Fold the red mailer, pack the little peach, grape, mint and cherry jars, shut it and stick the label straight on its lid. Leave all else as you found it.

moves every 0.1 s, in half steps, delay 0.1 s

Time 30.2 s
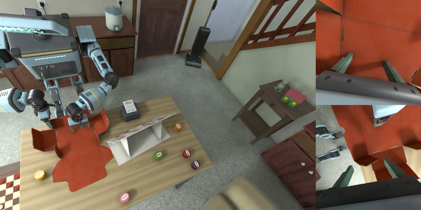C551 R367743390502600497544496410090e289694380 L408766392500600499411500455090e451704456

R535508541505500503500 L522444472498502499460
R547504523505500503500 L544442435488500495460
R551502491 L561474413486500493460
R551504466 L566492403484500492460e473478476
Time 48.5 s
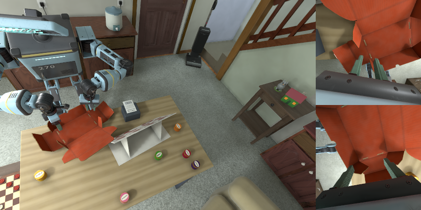C551 R385737382500600501567501425102e308688381 L423733411493600498400493494046e472687474

R525548500498490499500 L475508490499572494540e481498472
R515558502 L475510490499572494540
R507560504500500500500 L474514488499570494535
R506562507 L474526488499570494500
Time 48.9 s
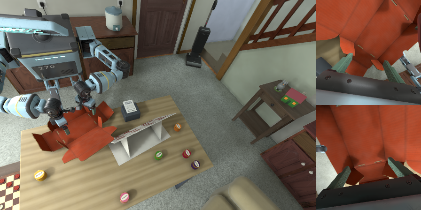C551 R389749382500600500570500428110e312693382 L418735409498600500412498547104e468688468

R505560505 L476542487499564496500
R503560505 L481572488500540498500
R503556503 L485596489e483540490
R502546500 L490606494500502500500
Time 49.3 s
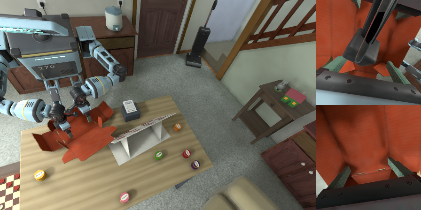C551 R390762383500600500570500428110e313700384 L413750406500600500430500571110e464694464

R500532500 L495596495
R499524502 L498574499
R500520500 L498548500
R500512500 L498524500
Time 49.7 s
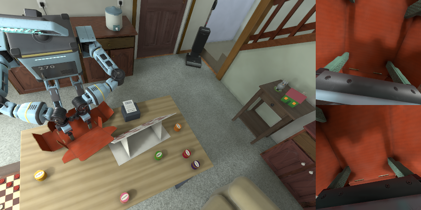C551 R390767383500600500570500428110e313703385 L413766405500600500430500572110e461701464

R496512499 L498510499500502500500
R481512497500508500500e482498494 L484510485500510500500
R461512491500516500500 L468510471500520500500
R450512488500520500500 L462510462500524500500
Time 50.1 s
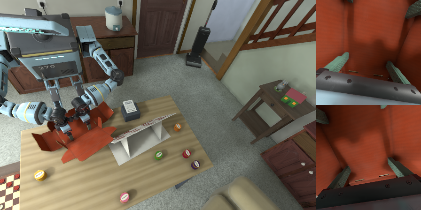C551 R389767383500600500567500426110e312702385 L411766403500600500434500575110e460702463

R449512484500520502500 L465510457500524500500
R461512477499522502500 L482510451500522500500
R474512469499522502500 L497510447500520500500
R486512460500522500500 L509512446500518500500
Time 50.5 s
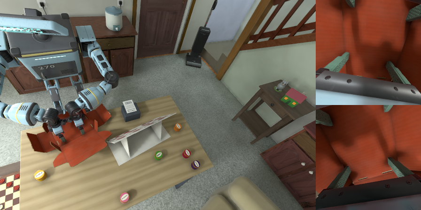C551 R380767380500600500555500416110e304703383 L406766394501600500447500585109e452702456

R493512456500522500500 L512512450500518502500
R499512469499514502500 L510512467
R500506484 L505506486
R500484492 L503486495e503484497
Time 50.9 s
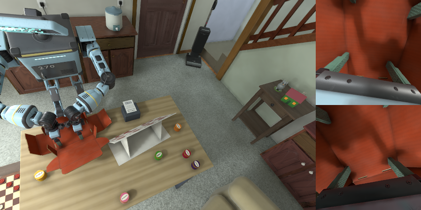C551 R380767373500600500545500411110e303703383 L408766386501600499455501589109e447701452

R499456494 L502458500
R498422500501500498500 L503422503500500502500
R491406506503500495500e480450486 L505402513499500504500
R484400500503500495500e470448487 L517400516498500507500
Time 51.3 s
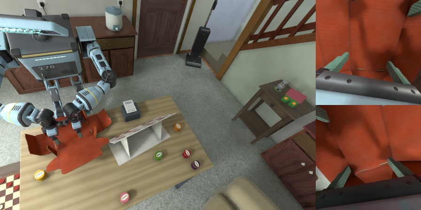C551 R379752373502600501545500410110e300695380 L409751387499600499455501589110e451694453

R474412494503498495500 L528414522498500507500
R447444478504498493500 L553444530498498509500
R421478464506500490500 L576478539497498511500
R409496459505500488500 L589494544495500512500e573500579
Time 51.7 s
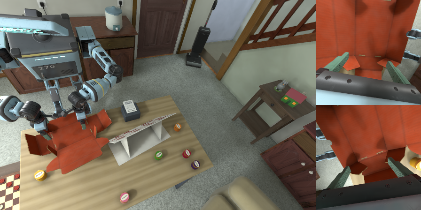C551 R368739369507600504545500411110e287691379 L419739394492600496454500589110e463689463

R416498461506500490500 L584498541496500509500
R449500478505500495500 L551498524498500507500
R484502492 L516502508
R500502498500500500500
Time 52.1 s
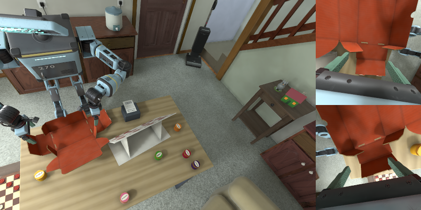C551 R356739363513599507545500411110e275691380 L431738400487599493455500589110e471689473

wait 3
L500500500
hold
L498500500
hold
L500500500
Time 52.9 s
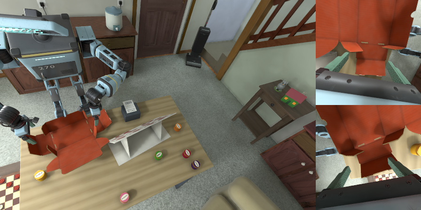C551 R356739363512599507545500411110e275691380 L431738400487599493455500589110e471689473

hold
R522500507497496503490 L480500493503496495490
R565500519494488510500 L444500481507486488500
R593504524493484514500e609488489 L423510474508482484500
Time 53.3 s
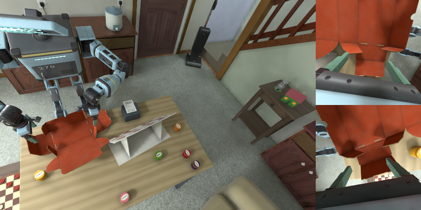C551 R363739365509599505549500413100e282691379 L425738398492600496450500587110e467689468

R599510527491484515500e614486496 L426526475508484484500
R580532523493486512500 L442550484506488490500
R543572516496492507500 L471578493503494495500
R516598508 L491592496e485540498
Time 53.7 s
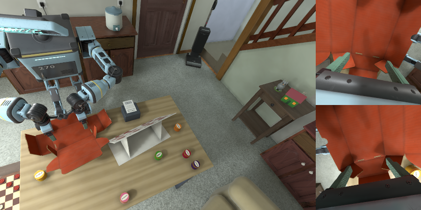C551 R378744370500600501557500418100e300690379 L413746394500600500443500582100e458691458

R505606503 L496594499e490540502
R500588500 L498576499e493534504
R499566502 L500556500
R500536500 L500528500
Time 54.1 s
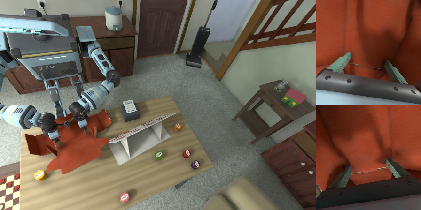C551 R380766371500600500557500418100e303702382 L413766393500600500443500582100e454701457

L500512502
R494510501500504500500 L498508499500504502500
R487510505500512500500 L496508491500512500500
R480510509500518500500 L494508483500518500500
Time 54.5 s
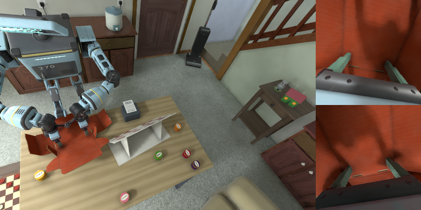C551 R379767371500600500555500417099e303702382 L413766393500600500444500583100e454701457

R478510510500520500500 L493508479500520500500
R475510506500520502500 L491508480500520500500
R475510508499520502500 L493508479500522500500
R479510505500516502500 L494508483500518500500
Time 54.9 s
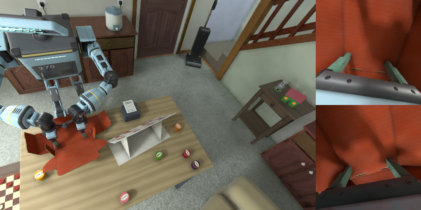C551 R375767372501600500543500410100e299703382 L411766389500600500456500590100e451701455

R486510503500508502500
hold
hold
R494498501500500500511 L498496499500500500510
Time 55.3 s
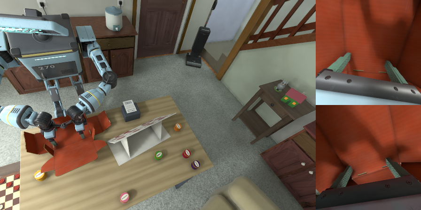C551 R374767373500600500538500408100e297703382 L411766388500600500461500592100e450701454

R496480499500498500500 L500480500500498500500
R509440494500486500500 L505440511500486500500
R520404491500474500500e516446490 L508404523500476502500e534452514
R513388493501480498500e505438488 L514388521499480504500e537444517
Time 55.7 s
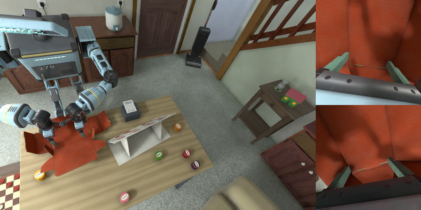C551 R374758372501600501545500411110e296701381 L411758389500600500455500589110e452698454

R491396490503492495500 L521394517498490507500e539450523
R452436473506498490500 L547436530494498510500
R423478455507498488500 L575478543493500512500
R420516454507500488500 L581516544495500514500
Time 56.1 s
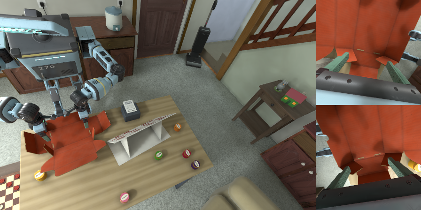C551 R366740366507600504551500414110e287691379 L421740397493600495449501586110e466689466

R441538463506500490500 L564538531497500511500
R487546491505500495500 L514546505
R535538518501500498500 L466538480499500502500
R557524531e547508497 L442524467e465508457
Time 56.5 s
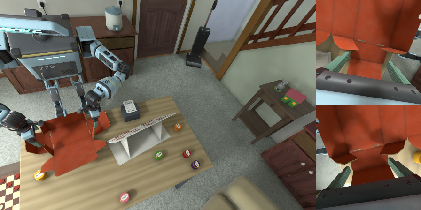C551 R363748363512599507551500414110e282696380 L426747399488599492449500586110e469694471

R558518533 L441520469
R553536532 L444536473
R548554527 L451552475
R536564520 L465564482
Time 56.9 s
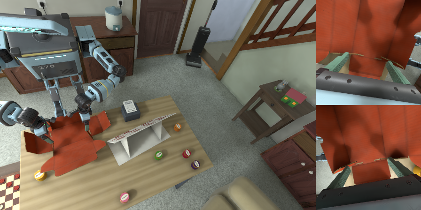C551 R374749370515599506552497415110e289696380 L414748392488599489450504586110e463695464

R520570514 L479572489
R521544509 L480544486
R510522508 L486524495
R503512505
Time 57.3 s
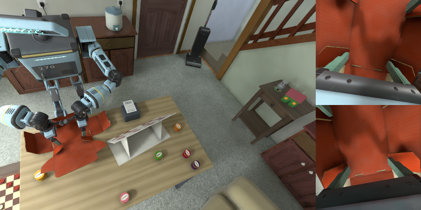C551 R379761373512599507551500414110e296702382 L409760389488599493449500586110e456701459

R500502500 L500502500
R490476494 L511476503
R478450487 L521450511
R462440479e465464490 L536440522e534464522
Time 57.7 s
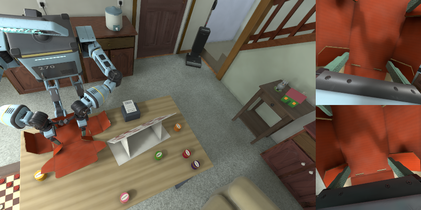C551 R377756372512599507551500414110e294700381 L412755390488599493449500586110e458699460

R450444471 L550444529
R438460466 L563460536
R434474465 L565474537
R441464469 L558464533
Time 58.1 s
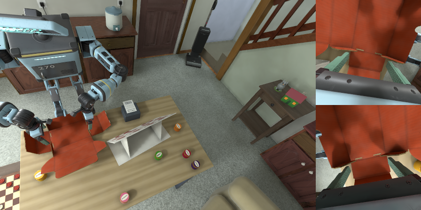C551 R366747365512599507551500414110e286695380 L422747397488599493449500586110e466694467

R455450478 L542450527
R475464490 L522464515
R493490498 L508490506
hold
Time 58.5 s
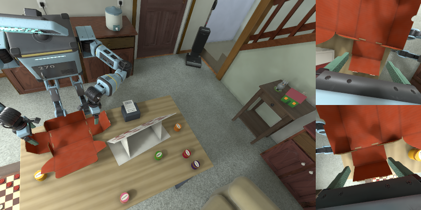C551 R358740362512599507551500414110e277692380 L430739402488599492449500586110e472690474

hold
R525500516499500502460 L513502511505472503460
R550500535498500507460 L528504522508442506460e520496532
R562502542496500507463e560492493 L536506528509432510460
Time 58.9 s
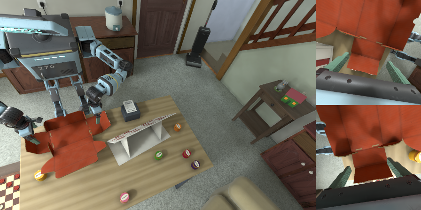C551 R363740365510599506551501414090e283692379 L433739404487599493432496573096e474690478

R562502540496502507500 L535506526507432511460
R559502539496502507500 L533508525509434510474
R560502541496500507500 L531510525509434510500
R559502539496500507500 L528514522509434510500
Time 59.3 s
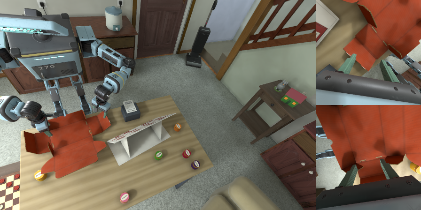C551 R376740374504600503550500414068e297691379 L440741410483598491406486530070e478691487

R557508539495500505500 L528522520509432512500
R545528532497500505500 L525532516510432516500
R533550523499500504500 L522540515510434516500e511512534
R517566512e523526509 L519546512510434516500
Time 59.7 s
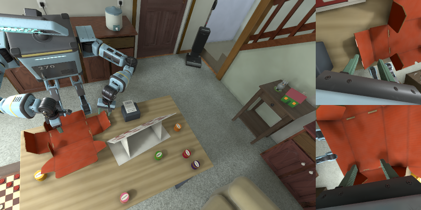C551 R386746382500600500550500414068e309693382 L445748414477597488405475479055e480694495

R503566503 L516544508508440516500
R498540499 L510528506505462511500
R498516500 L505510503
R500500500
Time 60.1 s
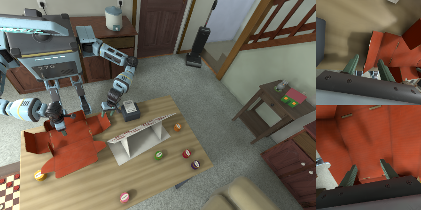C551 R387755382500600500550500414068e309697383 L448754415473595484418469452055e481697499

R500500500 L500500500
R500506498 L500504500500500500500
R500536498500498500500 L495518495499498502500
R500568498 L492534492498498507500
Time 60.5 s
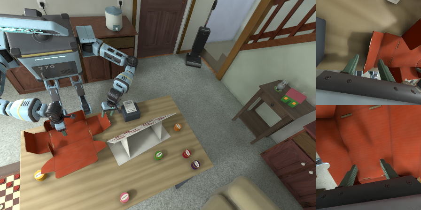C551 R387757382500600500550500414068e309698383 L448754415473595484418469452055e481697499

R500570500500498500500 L492536492
R500552500 L490526492
R500528500 L484508492
R498526500 L479494489498500500500
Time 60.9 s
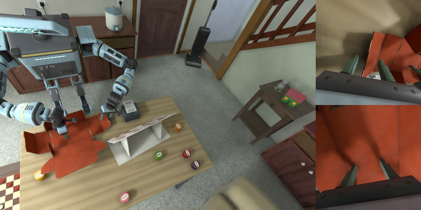C551 R387767382500600500551500414067e310703385 L445760414471594483419466452055e479701497

L477470481497500505500
L472448478496500509500
L456446472496500507500
L441456463
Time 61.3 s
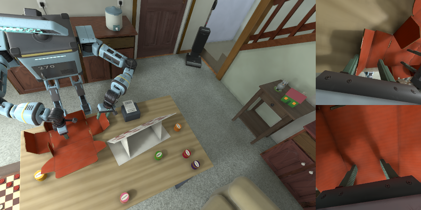C551 R387767382500600500551500414067e310703384 L438751409467592480421461453055e479699494

L434480457e480494443
L438496460
L484502487502500500500
L537498517501500498500
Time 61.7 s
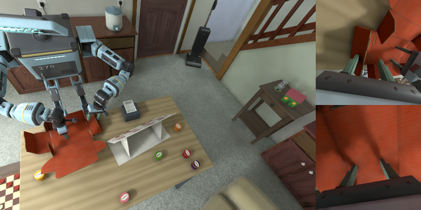C551 R387767382500600500551500414067e310704384 L426749403467592480421461453055e475699485

L566506533501500498500
L569520536501500498500
L565534535501500498500
L555540530
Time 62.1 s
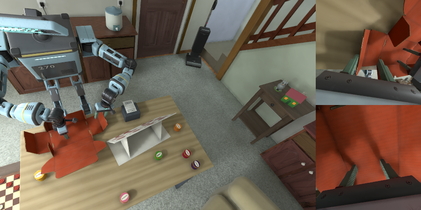C551 R387767382500600500551500414067e310704384 L441752411469593481420464452055e479699495

L511544503e499508504
L463548476501500498500
L441544461507500488500
L441536463513500478500
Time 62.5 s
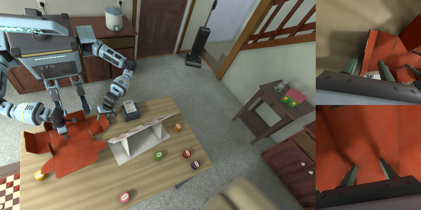C551 R387767382500600500551500414067e310704384 L439761410471594482419466452055e478701494

L456526472515500471500
L473520482517500469500
L484514487514500474500
L491506490510500481500
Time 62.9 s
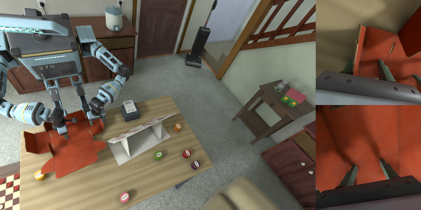C551 R387767382500600500551500414067e310704384 L430766405491599494415490449056e470702477

L492492492504500493500
L490480492500500502500
L483462488496500507500e503480497
L475446482494500510500
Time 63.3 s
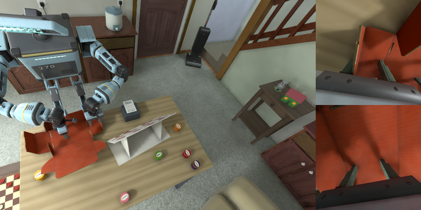C551 R387767382500600500551500414067e310704384 L429763404497600498415496448057e468701472

L461440475494502510500
L456446472496502507500
L467468477
L489490490499500504500
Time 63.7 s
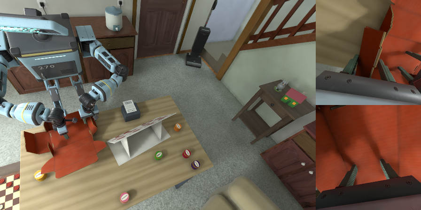C551 R387767382501600500551500414067e310703385 L421751399492600495414491449056e466696468

L518514508498500507500
L540530519496500507500
L548532525496500509500
L545518522496500507500
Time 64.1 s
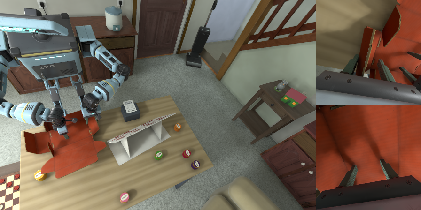C551 R387767382500600500551500414067e310703385 L427754402488599493415486449055e469698473

L531474515500500502500e520482524
L516428504503500495500e510458498
L506410499504500493500e503454489
L504420499e501458489
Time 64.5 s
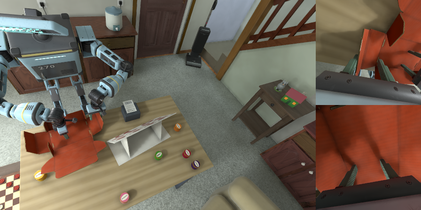C551 R387767382500600500551500414067e310704384 L432745406488599492415486449055e473694479

L503452497
hold
L501502498
hold
hold
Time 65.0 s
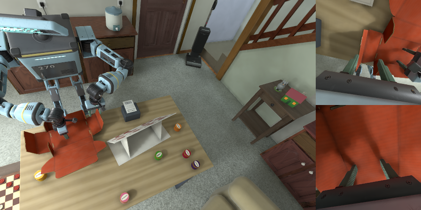C551 R387767382500600500551500414067e310704384 L432736406489599493415487449055e474689477

hold
L501504496
L503504495
L503504495
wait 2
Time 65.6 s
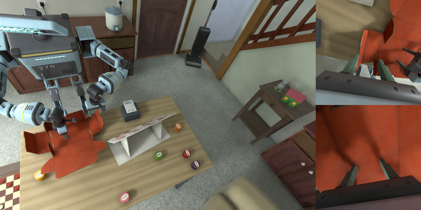C551 R387767382500600500551500414067e310704384 L432737406489599494415487449055e474689477

L511494452499500488460
L520486406496498476460
L517492388492498475460
L513504387489500480460
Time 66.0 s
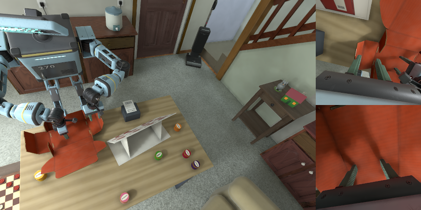C551 R387767382500600500551500414067e310704384 L435735393500600492414496448034e469687469

L509518388488500484500e434494434
L504532392487500489500e432502441
L505556412485500491500e444520456
L506574441488500493500
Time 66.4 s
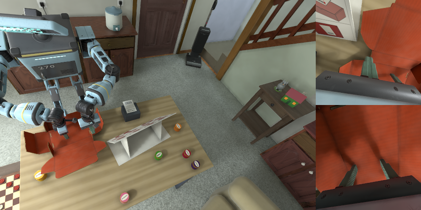C551 R387767382500600500551500414067e310703384 L437740370510598483414500449000e455686454

L506554467
hold
hold
hold
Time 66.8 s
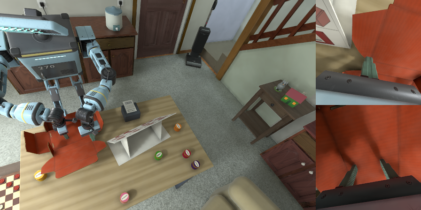C551 R387767382500600500551500414067e310703384 L438748365513597479414500448000e449691451

R498528500 L499512504498500499500
R498530500 L497518513
L492512525496502499500
L483502531496502499500
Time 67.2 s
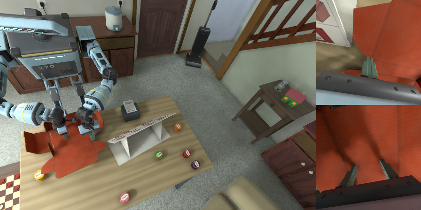C551 R387767382500600500551500414067e310704385 L437750367514597478414500449000e451692452

L482496533495500497500
L478496534495500497500
L478500536493500496500e526494520
L476506537495500495500
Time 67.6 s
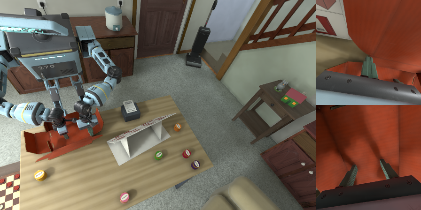C551 R387767382500600500551500414067e310704384 L432748375516595472414500449000e457692458

L474514537498500499500
L475522533498500500500
L481526523500500500500
L491530515
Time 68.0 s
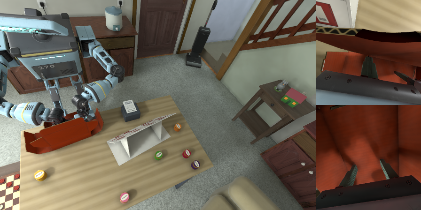C551 R387767382500600500551500414067e310704385 L426748383518593468414499449000e462692462

L497526505
hold
L497526505
hold
